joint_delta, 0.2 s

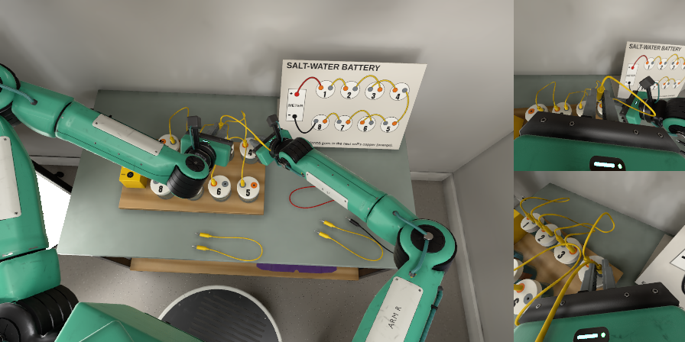R joints 84 15 -109 79 -91 21 -2, 686 113 120, 30 68 -67, 92 -40 0, 11. L joints 110 40 -119 131 -148 82 111, 593 173 304, 85 11 -51, 13 -99 0, 11. Torso joints 647. Base. Camera 236 -74 1062, 35 14 -93, 39 -92 1

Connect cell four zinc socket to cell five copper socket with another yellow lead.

R499499499499500501500489 L500500500500500500500489 B500500500
